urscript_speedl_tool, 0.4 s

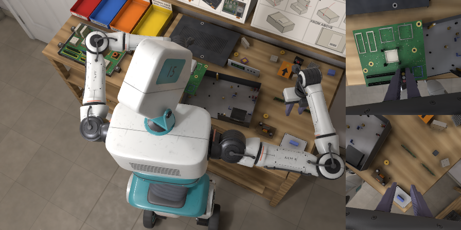R 363 1298 635, 0 100 0, 100 0 10, 40. L -88 1324 821, -1 100 0, 91 1 -42, 13. Base. Camera 1448, -9 89 44, 100 10 0

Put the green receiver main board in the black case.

speedl(in_tool([0.000, 0.000, 0.000, 0.00, 0.00, 0.00]), a=5) # right
rq_move(176) # right
speedl(in_tool([-0.027, 0.234, 0.001, 0.00, 0.01, -0.13]), a=5) # left
rq_move(254) # left
set_base([0.000, 0.000, 0.000])
